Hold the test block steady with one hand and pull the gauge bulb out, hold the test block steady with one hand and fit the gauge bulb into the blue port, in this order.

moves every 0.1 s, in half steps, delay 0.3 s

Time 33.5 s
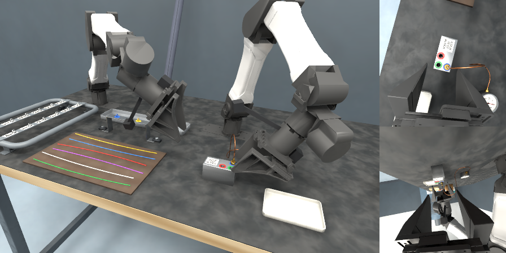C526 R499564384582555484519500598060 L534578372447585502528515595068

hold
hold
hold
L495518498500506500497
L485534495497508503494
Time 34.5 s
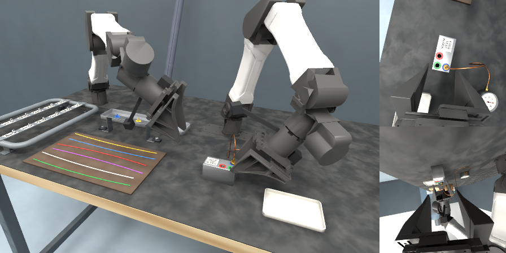C526 R499564384582555484519500598060 L533580372448585505531513594062

hold
hold
L488512503499504506486
hold
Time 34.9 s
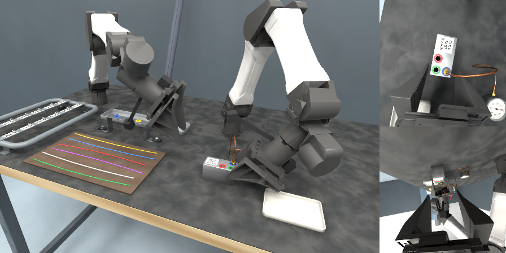C526 R499564384582555484519500598060 L532585373448585507533513593062

hold
hold
L489510506502502505480
hold
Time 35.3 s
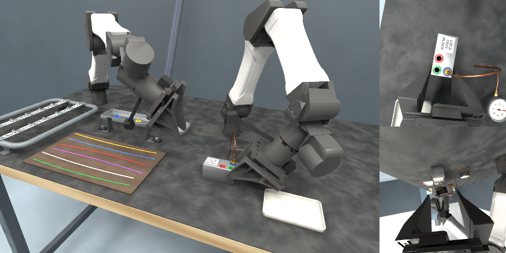C526 R499564384582555484519500598060 L532585373448585506534514593048

hold
hold
hold
hold
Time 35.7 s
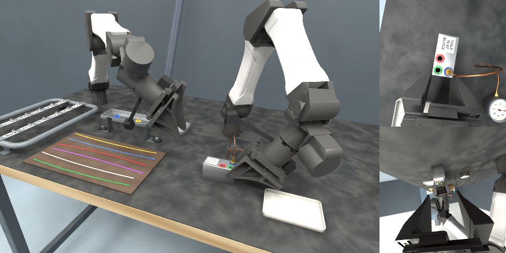C526 R499564384582555484519500598060 L532585373447585506534515593040

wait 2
L501502487497488503500
L512496473493472501500
L522494464491456500500
L528494460489446500500
L533494460488442497500
L536494459488442497500
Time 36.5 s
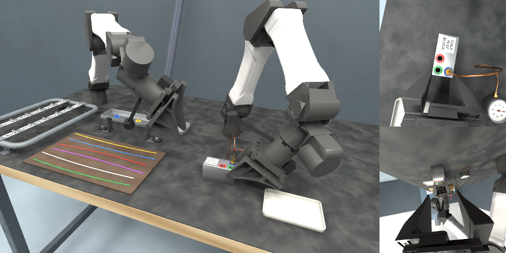C526 R499564384582555484519500598060 L532585372447585504530514594040

L536496459488446497500
L535496461486452496500
L531496464487460494500
L527498468487468494500
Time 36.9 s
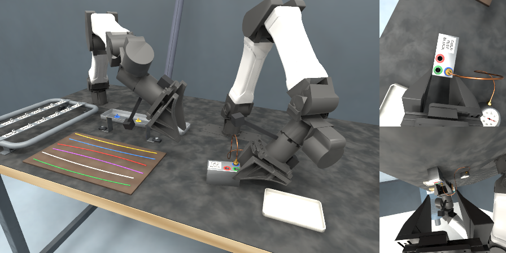C526 R499564384582555484519500598060 L535584371446584491504513599040

L522500475490478493500
L517502481492486494522
L513502490495490496500
L510500498500494496517
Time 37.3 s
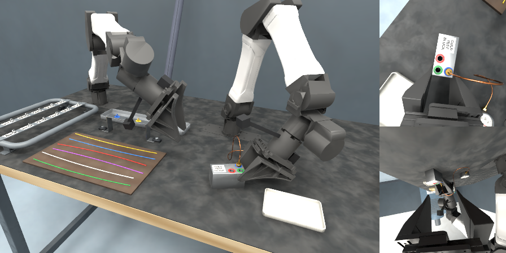C526 R499564384582555484519500598060 L537584369448584484490513599040

L513494506501498494500
L521484507500502491500
L534470513499504488500
L549450517497502488500
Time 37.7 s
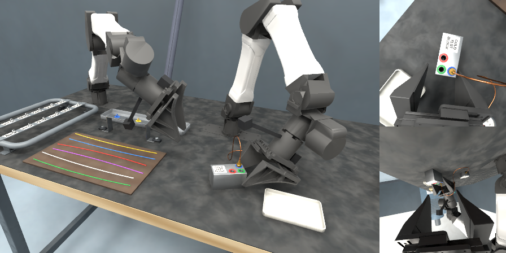C526 R499564384582555484519500598060 L538584368449584481487514598064

L574424515491498485500
L594408515487494485500
L603412519490492487500
L599426524495492491500
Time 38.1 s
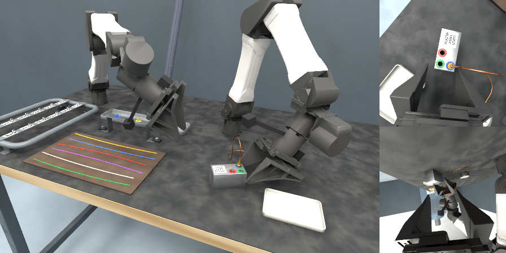C526 R499564384582555484519500598060 L542582369450585482487514598064

L582442523499496493500
L563456521500498496500
L538472517
hold
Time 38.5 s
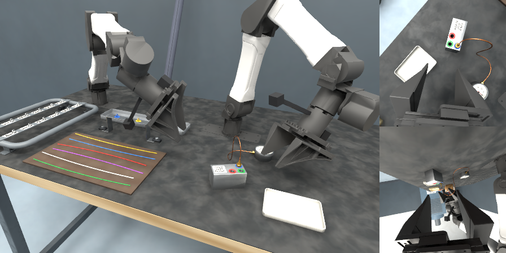C526 R499564384582555484519500598060 L559569369457586471480522595064

hold
hold
L507504505505502498500
hold
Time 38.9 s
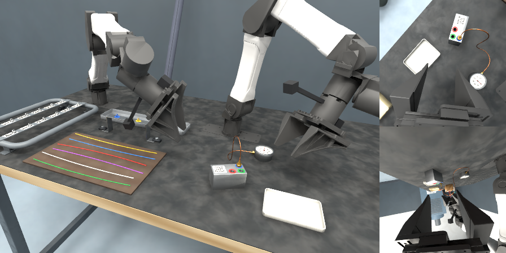C526 R499564384582555484519500598060 L563565370458586470479523595064

hold
hold
hold
hold
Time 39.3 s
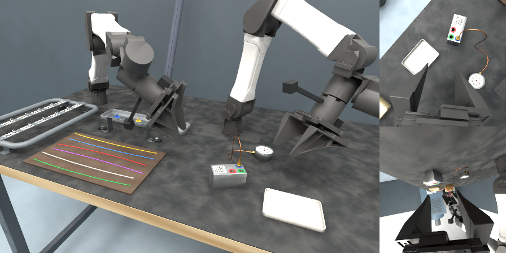C526 R499564384582555484519500598060 L562565371458586470480523595064

hold
hold
hold
hold
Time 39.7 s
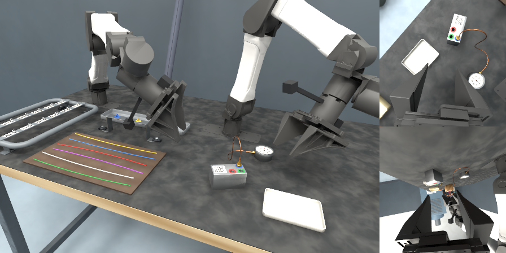C526 R499564384582555484519500598060 L562565371458586470480523595064

done
